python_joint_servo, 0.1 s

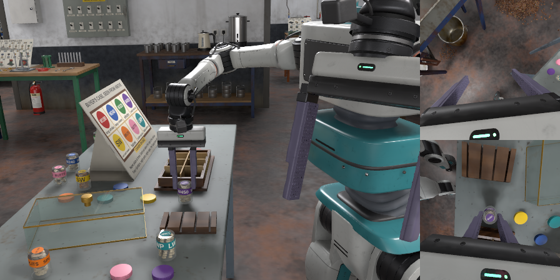R joints 79 61 -94 112 -100 80 -19, 411 -281 56, 0 0 -100, 95 -33 0, 41. L joints 114 85 -81 122 -87 110 -115, 366 424 321, 26 15 -95, 50 -87 0, 128. Torso joints 404. Base. Camera 615 782 539, -24 -92 -31, -96 27 -3
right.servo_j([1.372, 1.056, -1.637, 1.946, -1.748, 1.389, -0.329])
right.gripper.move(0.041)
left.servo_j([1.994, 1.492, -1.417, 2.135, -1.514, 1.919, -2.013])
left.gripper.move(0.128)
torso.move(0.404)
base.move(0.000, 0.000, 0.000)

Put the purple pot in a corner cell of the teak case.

right.servo_j([1.389, 1.062, -1.625, 1.957, -1.732, 1.410, -0.328])
right.gripper.move(0.035)
left.servo_j([1.994, 1.493, -1.417, 2.135, -1.514, 1.919, -2.013])
